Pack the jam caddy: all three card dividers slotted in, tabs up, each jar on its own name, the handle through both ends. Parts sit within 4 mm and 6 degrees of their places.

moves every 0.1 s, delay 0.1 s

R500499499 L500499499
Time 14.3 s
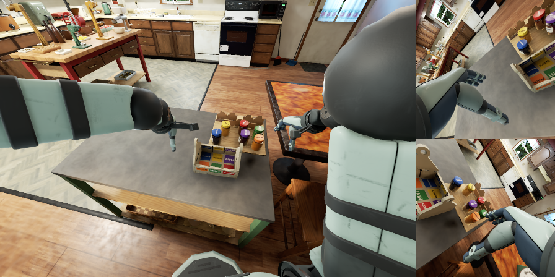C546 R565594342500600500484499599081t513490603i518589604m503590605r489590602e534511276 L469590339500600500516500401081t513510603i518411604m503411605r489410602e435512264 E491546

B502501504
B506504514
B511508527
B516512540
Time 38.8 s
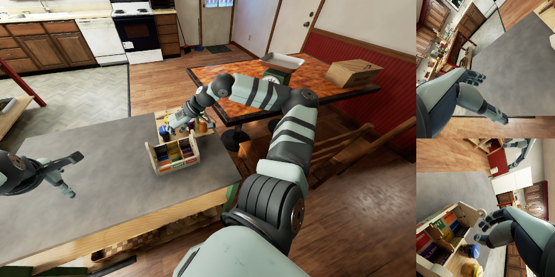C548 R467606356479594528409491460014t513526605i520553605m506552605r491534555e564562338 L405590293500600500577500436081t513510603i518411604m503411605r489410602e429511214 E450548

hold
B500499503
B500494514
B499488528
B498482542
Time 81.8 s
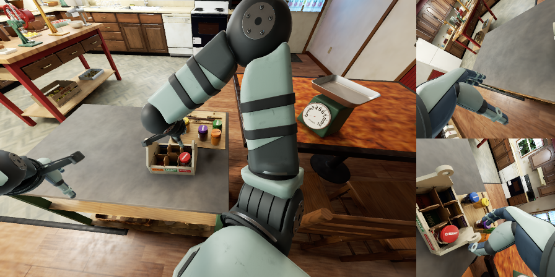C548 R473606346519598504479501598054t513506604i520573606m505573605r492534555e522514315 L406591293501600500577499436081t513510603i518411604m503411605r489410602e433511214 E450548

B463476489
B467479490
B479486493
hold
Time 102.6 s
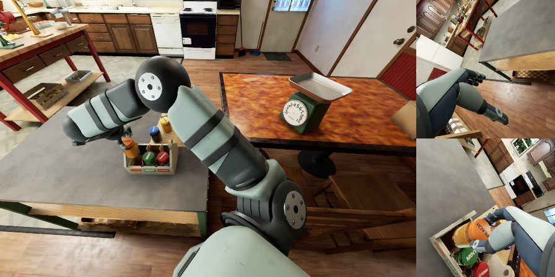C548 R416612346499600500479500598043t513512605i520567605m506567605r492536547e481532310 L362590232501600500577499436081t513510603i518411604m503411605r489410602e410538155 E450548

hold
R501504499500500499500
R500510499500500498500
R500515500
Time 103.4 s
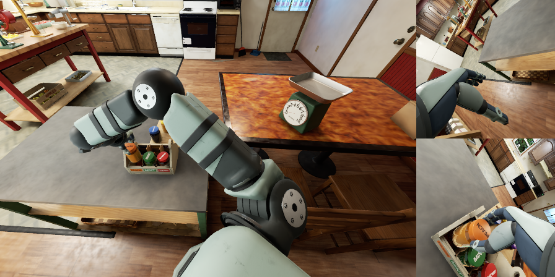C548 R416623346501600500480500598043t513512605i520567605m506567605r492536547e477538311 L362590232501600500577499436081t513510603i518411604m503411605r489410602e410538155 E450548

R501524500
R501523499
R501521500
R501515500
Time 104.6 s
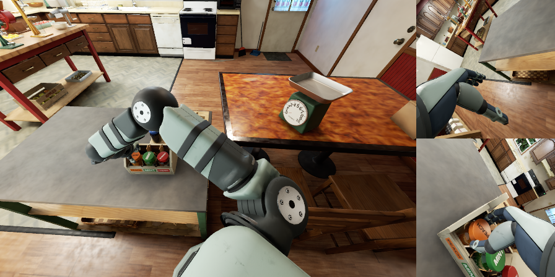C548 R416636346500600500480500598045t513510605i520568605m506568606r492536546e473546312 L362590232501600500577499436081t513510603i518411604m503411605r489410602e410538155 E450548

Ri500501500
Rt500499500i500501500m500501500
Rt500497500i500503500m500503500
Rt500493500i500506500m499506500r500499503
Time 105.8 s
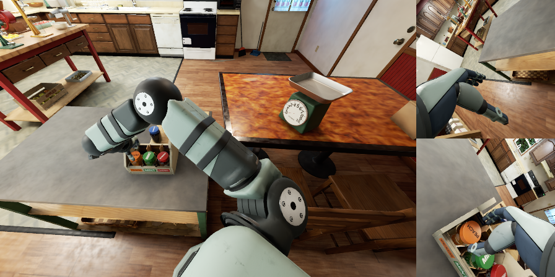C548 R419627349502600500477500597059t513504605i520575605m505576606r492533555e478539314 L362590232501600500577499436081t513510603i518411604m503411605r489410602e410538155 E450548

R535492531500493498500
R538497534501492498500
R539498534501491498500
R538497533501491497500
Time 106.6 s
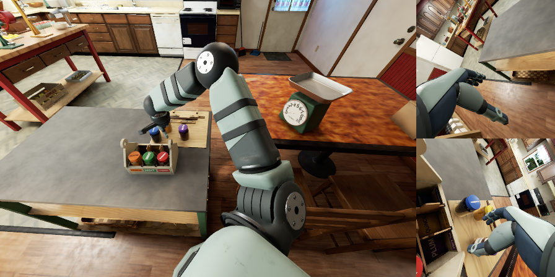C548 R450624378508600505454500589060t513503605i520576605m505576606r492534555e508532331 L362590232501600500577499436081t513510603i518411604m503411605r489410602e409538155 E450548

R537498533501492497500
R533500529501492498500
R528503524501493499500
R518509514500496499500
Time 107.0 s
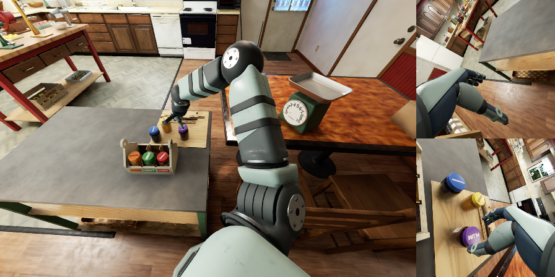C548 R464624391511599508444500583060t513503605i520576605m505576606r492534555e520534335 L362590232501600500577499436081t513510603i518411604m503411605r489410602e409538155 E450548

R507512505
R501508501 L500500499
hold
hold
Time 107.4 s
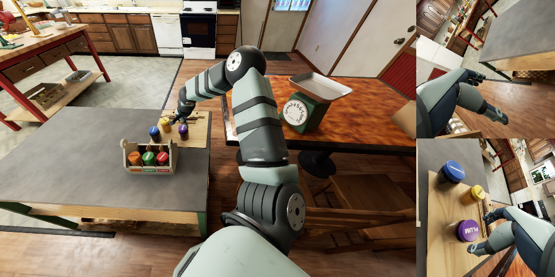C548 R466627393512599507443501582060t513503605i520576605m505576606r492534555e521536337 L362590232501600500577499436081t513510603i518411604m503411605r489410602e409538155 E450548

hold
hold
R501500499
R500502499
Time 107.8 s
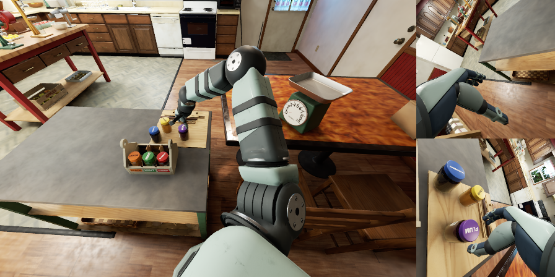C548 R466627393512599507443501582060t513503605i520576605m505576606r492534555e521536337 L362590232501600500577499436081t513510603i518411604m503411605r489410602e409538155 E450548

R498507499
R497510499501500500500
R498513499
R499514499
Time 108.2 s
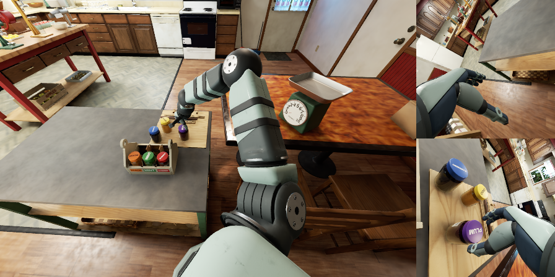C548 R465632393512599508443500582060t513503605i520576605m505576606r492534555e518538338 L362590232501600500577499436081t513510603i518411604m503411605r489410602e409538155 E450548

R500512499
R501507499
R501503499
hold
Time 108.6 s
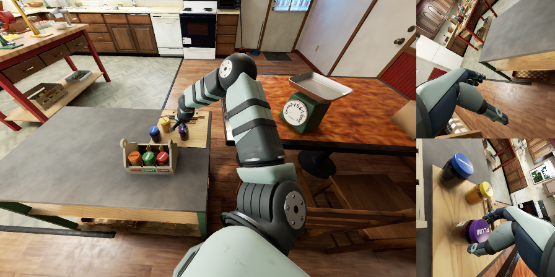C548 R465636392512599508443500582060t513503605i520576605m505576606r492534555e517540339 L362590232501600500577499436081t513510603i518411604m503411605r489410602e409538155 E450548

hold
Rt500501500i500499500m500499500
Rt500504500i500495500m500495500
hold
Rt500504500i500495500m500495500
Rt500503500i500495500m500495500
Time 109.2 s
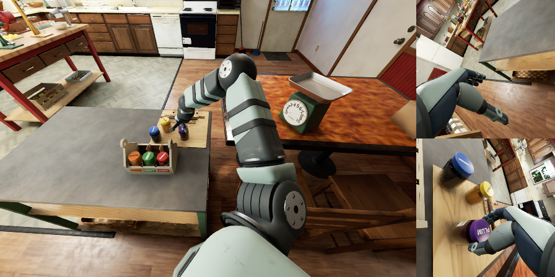C548 R465636392512599508443500582051t513507605i520571605m505571606r492534555e517540339 L362590232501600500577499436081t513510603i518411604m503411605r489410602e409538155 E450548

Rt500504500i500495500m500495500
Ri500495500m500494500
Rt500504500i500501500m500497500
Rt500508499i499496499m500496498r500500499
Rt501518497i499491499m500492497r500500498
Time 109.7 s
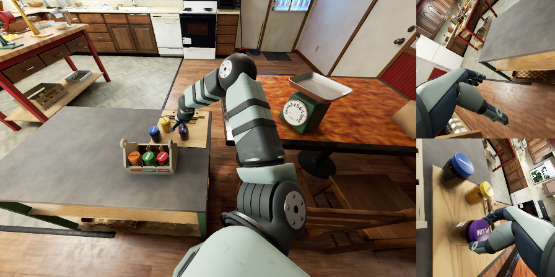C548 R465636392512599508443500582046t513509605i520568605m505567606r492534555e517540339 L362590232501600500577499436081t513510603i518411604m503411605r489410602e409538155 E450548

R501498499t501526495i498486498m500487496r500500497
R501491500
R501482500t501526494i499485497m500485496r500500498
R500471499i499485498m500486497r500500498
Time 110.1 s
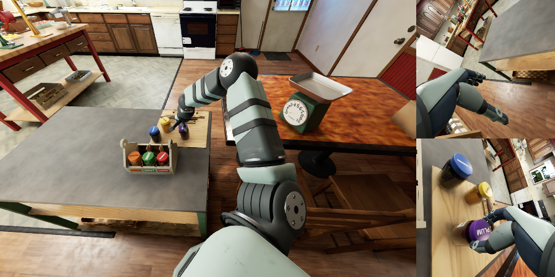C548 R465633392512599508443500582043t513511605i520567605m505566605r492534552e518538338 L362590231501600500577499436081t513510603i518411604m503411605r489410602e409538154 E450548

R499462497r500500498
R496459491
R493459484r500500498e504480487
R489460479e502480485
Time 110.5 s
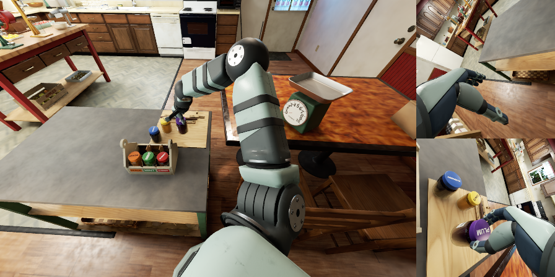C548 R463616389512599508443500582042t513511605i521566606m505566605r492534550e521529332 L362590232501600500577499436081t513510603i518411604m503411605r489410602e409538155 E450548

R486461475
R483468469t503527494r500501498
R481476464
R479488461
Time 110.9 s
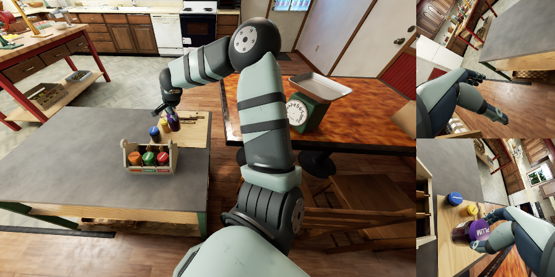C548 R456603376512599508443500582042t513511605i521566606m505566605r492534548e519521324 L362590232501600500577499436081t513510603i518411604m503411605r489410602e409538155 E450548

R478500462499501501500
R483514469r500501499
R489524479
R495523489
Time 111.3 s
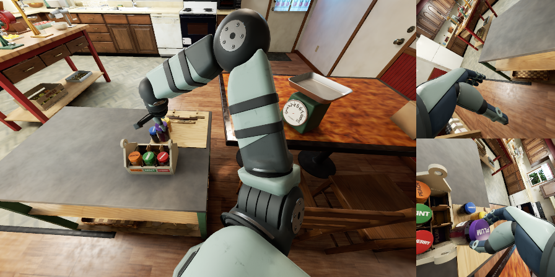C548 R448608363511599507444500583042t513511605i521566606m505566606r492535547e511520321 L362590232501600500577499436081t513510603i518411604m503411605r489410602e409538155 E450548

R499517496
R501508499500499500500
hold
hold
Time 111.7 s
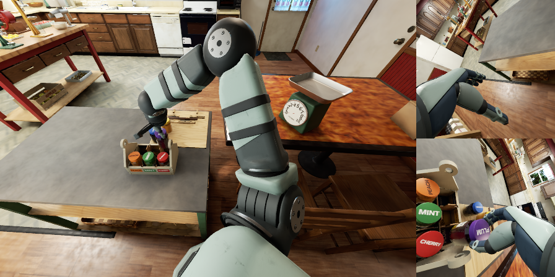C548 R447613362511599507443500582042t513511605i521566606m505566606r492536547e509522322 L362590232501600500577499436081t513510603i518411604m503411605r489410602e409538155 E450548

hold
R502504501
R503510501500501501500
R502514501
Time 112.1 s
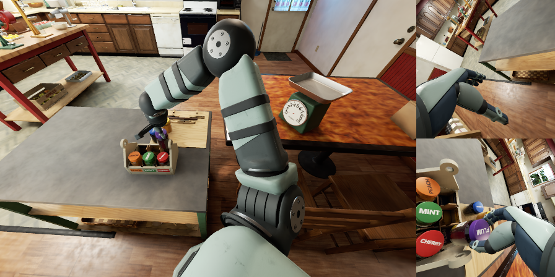C548 R447616362511599507443500582042t513511605i521566606m505566606r492536547e508523323 L362590232501600500577499436081t513510603i518411604m503411605r489410602e409539155 E450548

R501516501
R501518500
R501520499
R501522499
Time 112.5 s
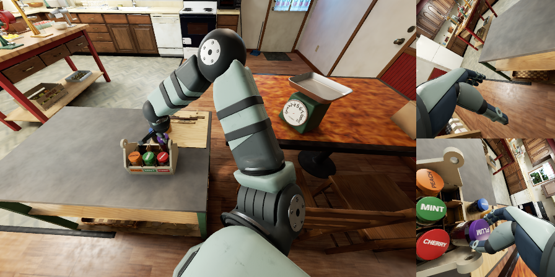C548 R447624362510599507444500583042t513511605i521566606m505566606r492536547e505527326 L362590232501600500577499436081t513510603i518411604m503411605r489410602e409538155 E450548

R501523500
R501522500
R501519499
R501513499
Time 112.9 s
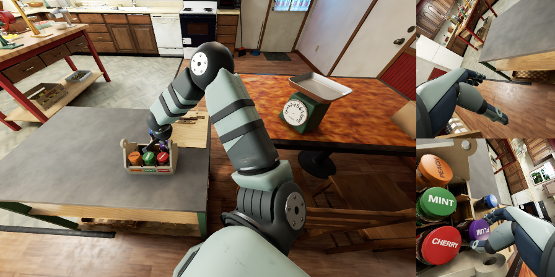C548 R447634362510599507444500583042t513511605i521566606m505566606r492536547e501533328 L362590232501600500577499436081t513510603i518411604m503411605r489410602e409538155 E450548

R501508500
R501503500
hold
hold
hold
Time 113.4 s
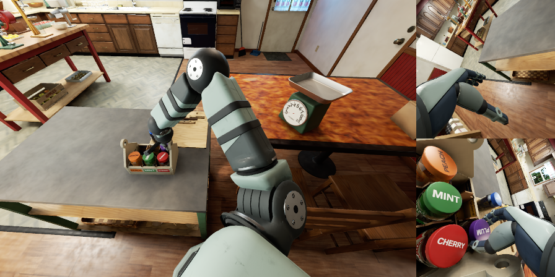C548 R447637362510599507444500583042t513511605i521566606m505566606r492536547e499534329 L362590232501600500577499436081t513510603i518411604m503411605r489410602e409539155 E450548

hold
R501500499t501520496i498489498m500490497
Rt500507499i499496499m500497499
Rt500499500i500501500m500501500
hold
Ri500501500m500501500
Rt501500500i500501500
Rt501498500i500503500m500503500
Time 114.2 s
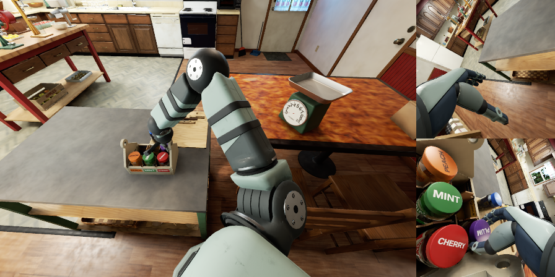C548 R447637362510599507444500583047t513508605i521568605m505568606r492536547e499534329 L362590232501600500577499436081t513510603i518411604m503411605r489410602e409539155 E450548

Rt501495500i500506500m500506500r500499502
Rt500496500i500504500r500499504
Rt499498500i499502500m500503500r500499506
R502498500t499501500r500499505
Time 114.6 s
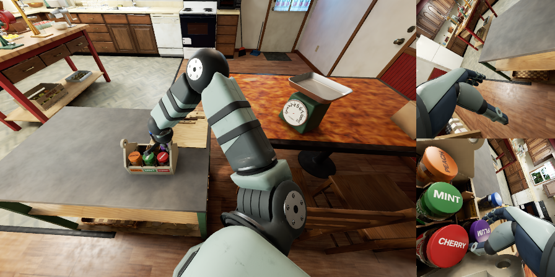C548 R447637362510599507444500583056t513505605i521573605m505573606r492535549e499534329 L362590232501600500577499436081t513510603i518411604m503411605r489410602e409538155 E450548

R502491500r500499505
R501483501t500499500i500502500m500502500e508494499
R497477506499500502500t500498500i500503500
R492475514498500503500m500502500
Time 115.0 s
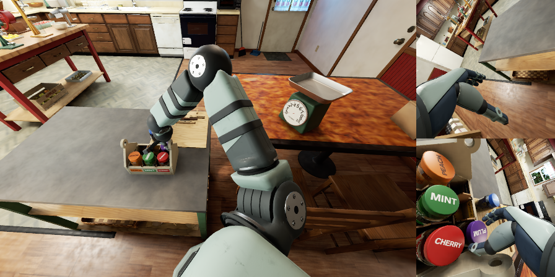C548 R447632362510599507444500583056t513505605i520574605m505574606r492533555e503532329 L362590232501600500577499436081t513510603i518411604m503411605r489410602e409538155 E450548

R484481525496501505500
R477489535495501508500
R474494540494501509500
R474495540494501509500
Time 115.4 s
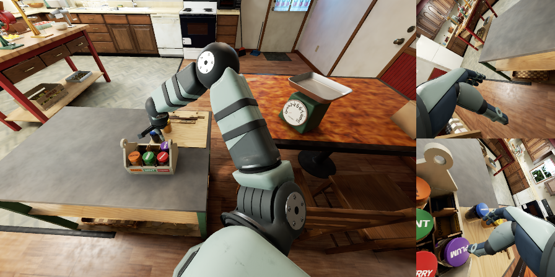C548 R438625375501600500445500583059t513504605i520576605m505575606r492533555e504536332 L362590232501600500577499436081t513510603i518411604m503411605r489410602e409538155 E450548

R477498535495501508500
R482501528497501507500
R490507516499501504500
R497511506
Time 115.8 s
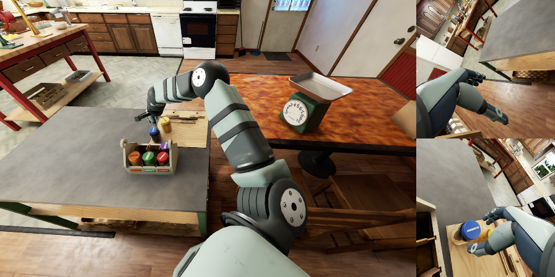C548 R429625388490599494446500584059t513504605i520576605m505575606r492533555e500545335 L362590231501600500577499436081t513510603i518411604m503411605r489410602e409538155 E450548

R500507501500500501500
R501502499
hold
hold
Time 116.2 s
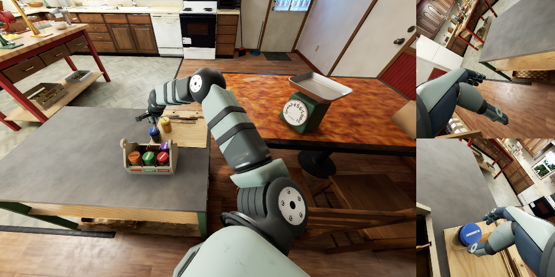C548 R428628389490599493446500584059t513504605i520576605m505575606r492533555e499547336 L362590231501600500577499436081t513510603i518411604m503411605r489410602e409538155 E450548

hold
hold
R499504499
R498509498
R498512498
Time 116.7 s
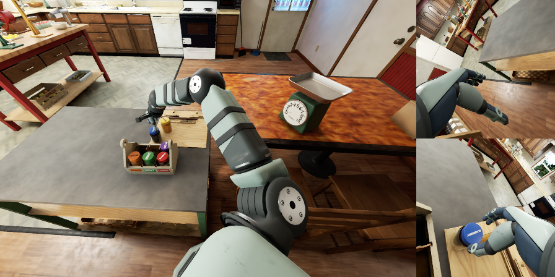C548 R427630389490599493446500584059t513504605i520576605m505575606r492533555e498548336 L362590232501600500577499436081t513510603i518411604m503411605r489410602e409538155 E450548

R499514498
R500513499
R500510500
R501504500
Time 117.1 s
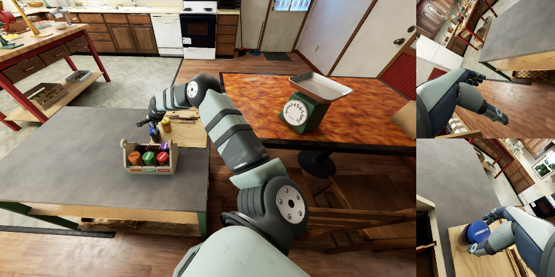C548 R427635389490599493446500584059t513504605i520576605m505575606r492533555e497551337 L362590232501600500577499436081t513510603i518411604m503411605r489410602e409538155 E450548

R501501499
hold
Rt500502500i500499500m500498500
Rt500505500i500496500m500495500
hold
Rt500504500i500496500m500495500
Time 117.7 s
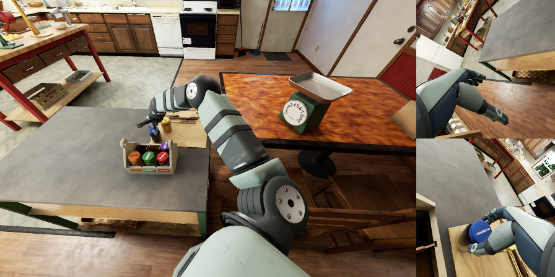C548 R427636388490599493446500584054t513506605i520573605m505572606r492533555e497551337 L362590232501600500577499436081t513510603i518411604m503411605r489410602e409538155 E450548

Rt500504500i500495500m500495500
Rt500504500m500495500
Rt500499500i500495500m500495500
Rt500499500i500495500m500500499
